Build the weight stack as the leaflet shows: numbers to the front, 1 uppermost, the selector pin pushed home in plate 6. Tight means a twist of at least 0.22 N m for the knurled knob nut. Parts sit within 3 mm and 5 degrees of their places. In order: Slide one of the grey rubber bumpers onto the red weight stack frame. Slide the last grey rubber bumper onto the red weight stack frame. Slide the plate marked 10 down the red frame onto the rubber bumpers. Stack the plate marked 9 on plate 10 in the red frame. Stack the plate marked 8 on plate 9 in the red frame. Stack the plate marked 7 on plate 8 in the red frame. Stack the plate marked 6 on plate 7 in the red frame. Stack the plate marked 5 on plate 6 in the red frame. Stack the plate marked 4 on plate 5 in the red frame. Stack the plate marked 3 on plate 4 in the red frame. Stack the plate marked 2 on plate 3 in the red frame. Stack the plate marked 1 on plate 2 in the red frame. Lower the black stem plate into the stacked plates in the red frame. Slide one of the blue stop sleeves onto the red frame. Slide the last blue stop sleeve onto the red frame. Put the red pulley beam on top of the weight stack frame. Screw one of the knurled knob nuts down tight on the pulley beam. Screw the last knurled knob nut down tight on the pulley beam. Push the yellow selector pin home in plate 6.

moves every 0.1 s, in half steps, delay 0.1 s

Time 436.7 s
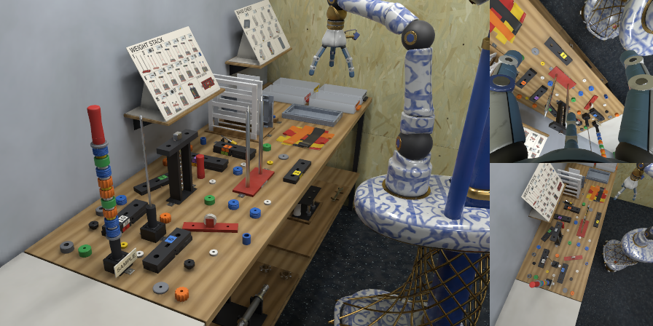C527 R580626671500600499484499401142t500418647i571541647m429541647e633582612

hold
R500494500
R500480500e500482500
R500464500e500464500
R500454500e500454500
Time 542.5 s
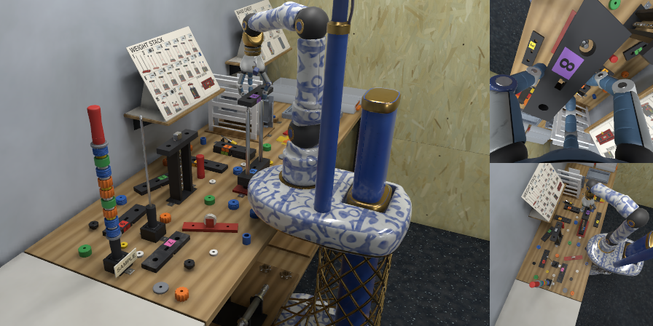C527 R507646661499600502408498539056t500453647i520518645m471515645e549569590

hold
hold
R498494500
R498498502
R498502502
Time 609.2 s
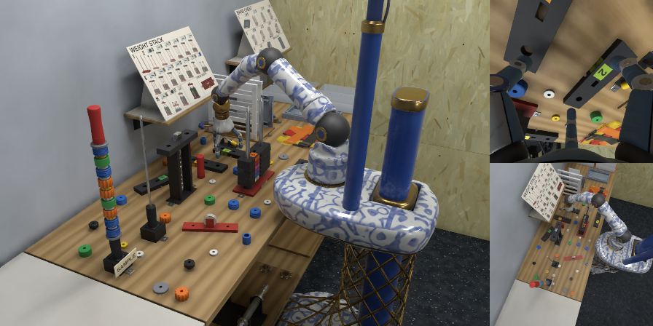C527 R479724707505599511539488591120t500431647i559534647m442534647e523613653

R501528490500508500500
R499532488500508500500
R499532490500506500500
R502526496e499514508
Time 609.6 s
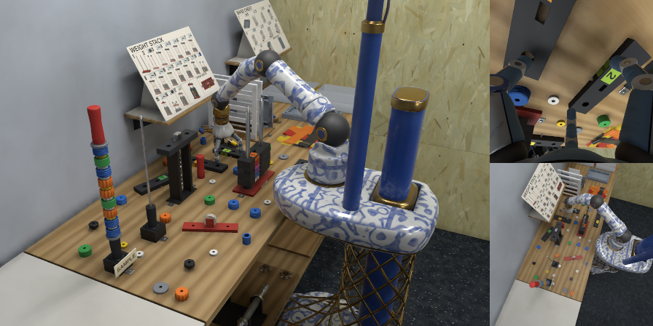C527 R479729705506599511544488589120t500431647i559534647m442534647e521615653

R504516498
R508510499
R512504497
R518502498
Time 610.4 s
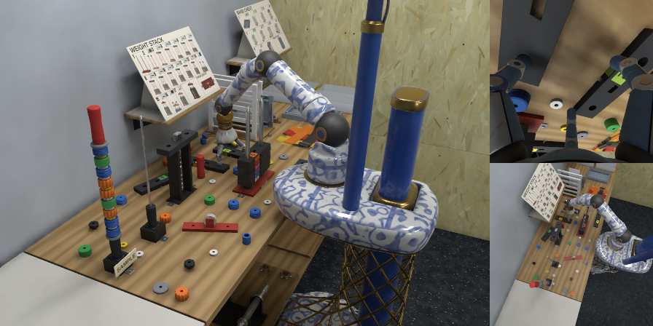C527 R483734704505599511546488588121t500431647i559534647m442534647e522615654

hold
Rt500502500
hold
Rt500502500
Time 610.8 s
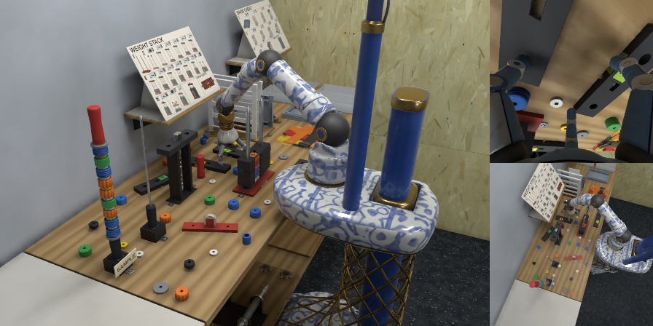C527 R484734704505599511546488588120t500432646i559534647m442534647e523615654

hold
hold
hold
R498490500t500504500i498499500m502499500
R494478497t500509500i493496500m507496500
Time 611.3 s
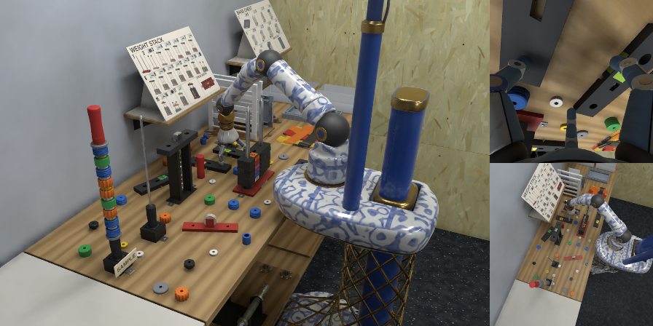C527 R485734704506599511545488588119t500432646i559534647m442534647e523615654

R481462494496498502500t500504501i497499501m502498501
R463452488494496503500t500509501i487493501m513492501
R440450481489494505500t500518500i476486499m524486499
R424458475487494505500t500496499i502501499m499501499
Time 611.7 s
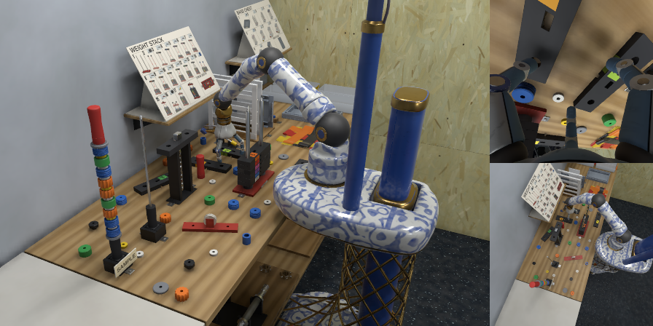C527 R480727702504600509544490589105t500440647i553530648m447530648e523612653

R428482476489496505500t500495499i505503499m495503499
R444506482491496505500t500496499i507504499m492505499
R469524490t500502500i502501499m498501499
R486528496t500501500m499501500
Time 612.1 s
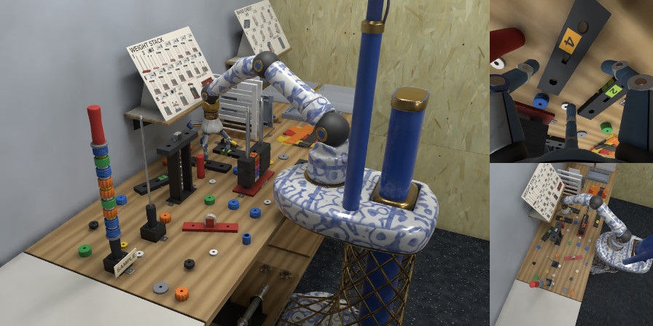C527 R466723697501600501541499591097t500442646i548528647m452528647e520617653

R496520500500500502500
hold
hold
hold
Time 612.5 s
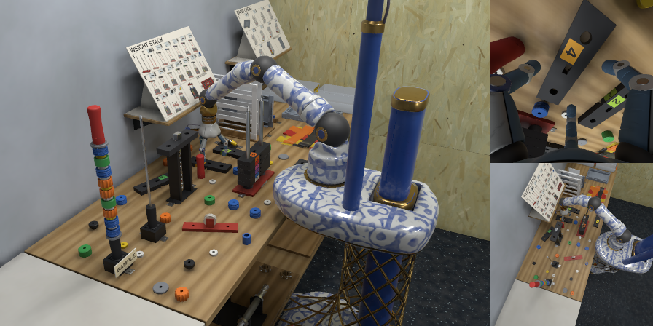C527 R464727697500600500541500591098t500443646i549528646m451529647e518620654

R500506500
R498514500
R498526502
R498534502
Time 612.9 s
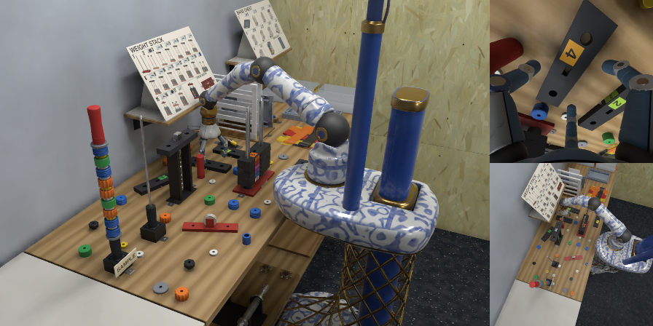C527 R464729697500600500541500591098t500443646i549528646m451529647e518621654

R498536502
R498534502
R500528500
R500518500
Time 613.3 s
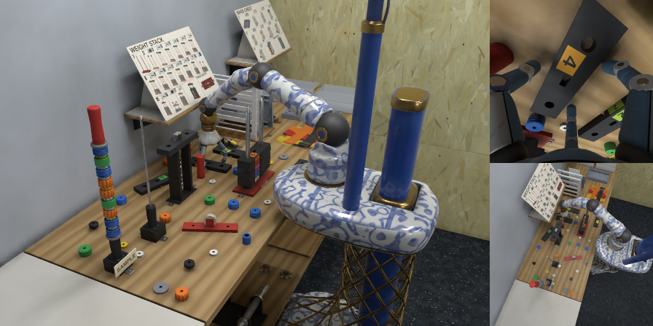C527 R464736697500600500541500591098t500443646i549528646m451529647e516626655

R500508500
hold
hold
Rt500506500i495497500m505497500
Rt500511500i490494500m509494500
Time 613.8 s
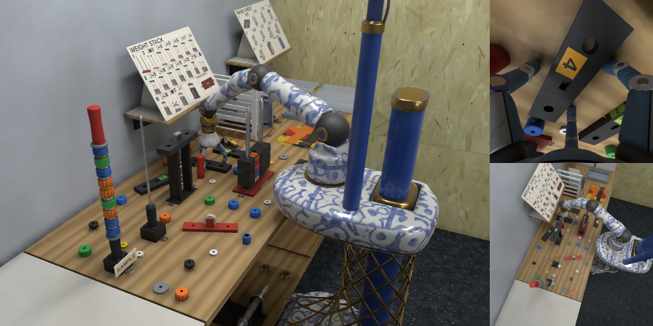C527 R464738697500600500541500591098t500443646i549528646m451529647e516628655

R498502498t500511500i489494500m510494500
Rt500509500i489494500m511494500
Rt500511500i490494500m511494500
R500502500t500511500i490493500m500500501
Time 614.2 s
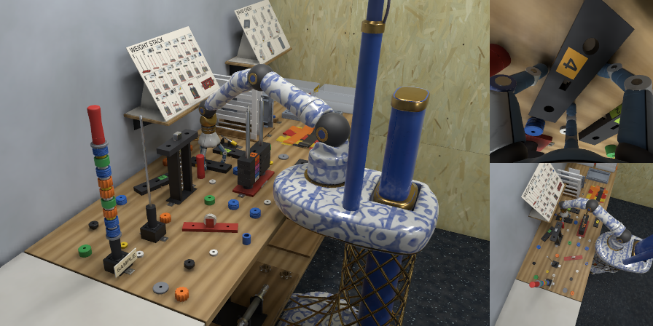C527 R464738697501600500541499591078t500455646i540524647m457525646e516628655

Rt500499500i490493500m498501500
Ri490492500
Ri490491499
Ri489491499
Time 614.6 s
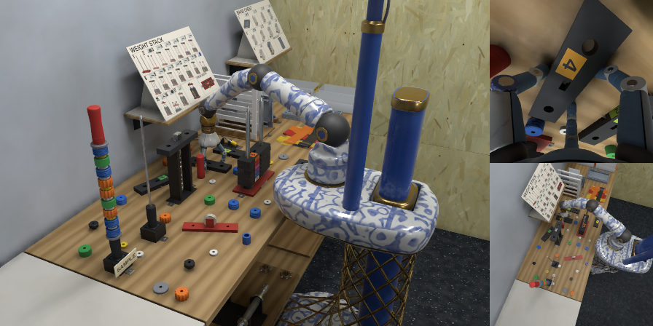C527 R463738697500600501541499591075t500455647i536523648m458525647e516628655

Ri488491499
hold
Rt500505499i493494497m505497499
Rt500515497i483487493m518490497
Rt500524494i473481487m528484492
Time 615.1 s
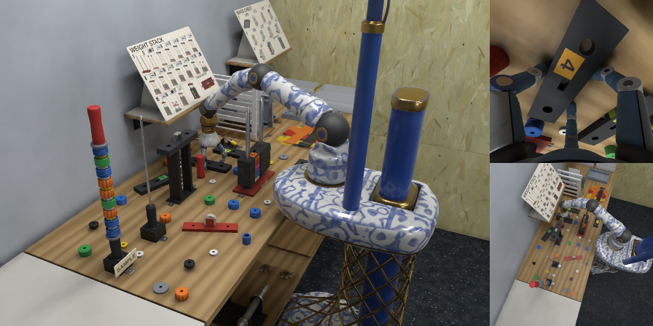C527 R463738698499600501541499591071t500455647i532521647m460523646e516628655

Rt500527492i472479485m526483491
Rt500531491i476477487m519482492
R500500496t500529492i484476490m511482495
Ri487475491m509482495
Ri488474490m509481495
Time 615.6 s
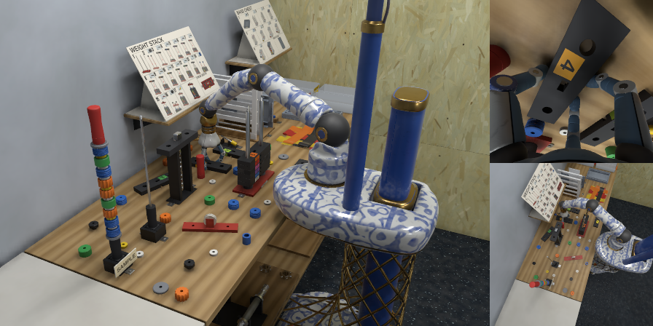C527 R463738697500600500541500591053t500456646i518520644m476521644e516628655

hold
Ri489474490m508481494
Ri490473490m507481494
hold
Ri491473491m506481495
hold
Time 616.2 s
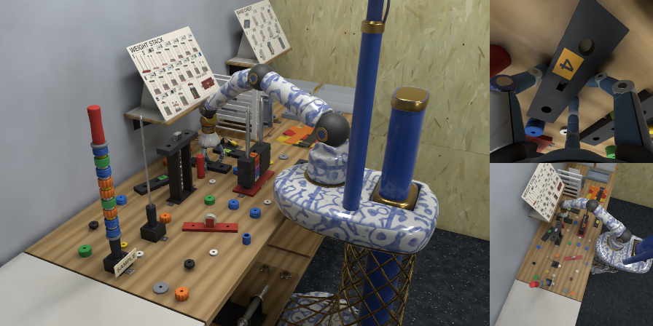C527 R463738697500600500541500591053t500454647i519519644m475519644e516628655

Rt500531491i493472491m504481495
hold
hold
Ri494473491m503480495
hold
Ri494474492m502479495
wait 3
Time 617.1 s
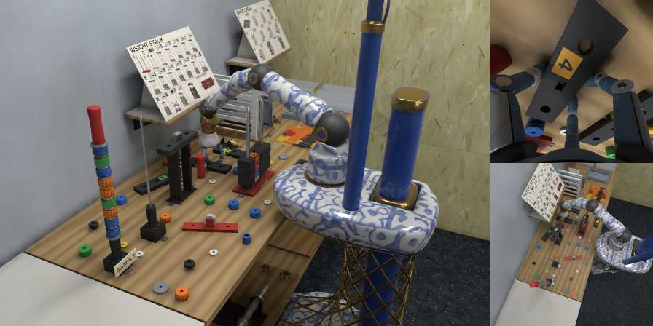C527 R463738697500600500541500591053t500453646i519518644m474517644e516628655

hold
hold
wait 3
R500500498
R500498498i496475493
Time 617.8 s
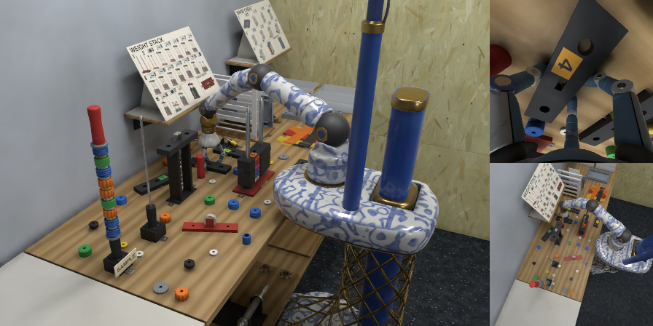C527 R463738697500600500541500591053t500453646i518517644m474517644e516628655

R500496498
R500494500
R500492500
R500490500
R498488500
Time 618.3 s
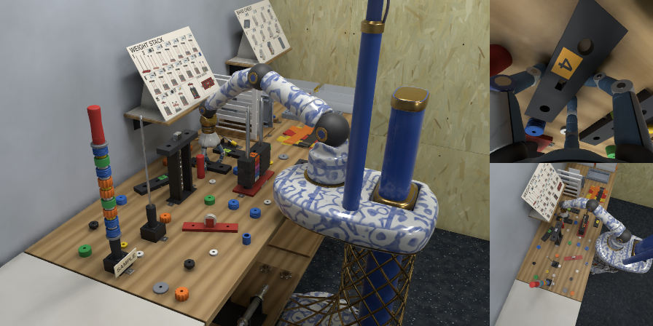C527 R463738697500600500541500591053t500453647i518517645m474517644e516627655

R498486500
R500486500
hold
hold
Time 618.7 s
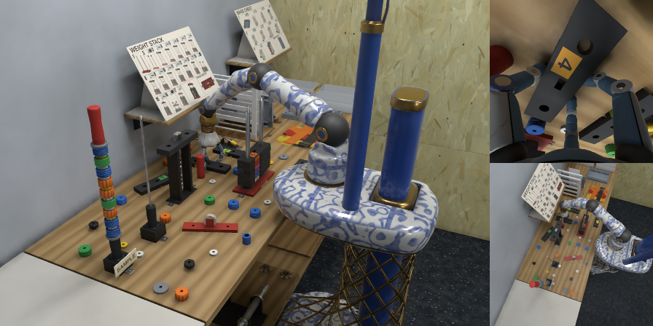C527 R463737697500600501541499591053t500452647i518517645m473516644e516627654

hold
R500482498
R502474498498498500500
R504462498498496500500
R508446499498492500500t500534490i497475493m503482496e519470506
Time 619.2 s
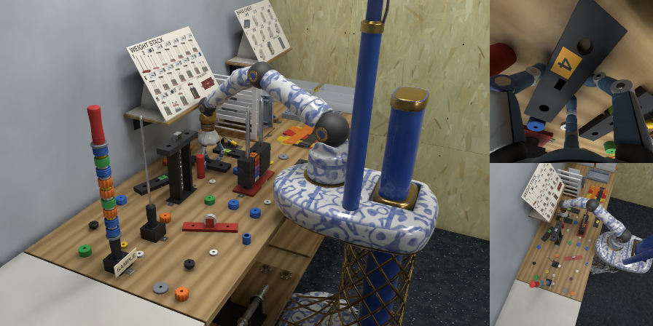C527 R463734697500600500540499592053t500452647i518517645m473516645e516626654

R514434498498482502500e526456503
R524428499500470502500e532448502
R532420498500458500500
R537412494498450500500
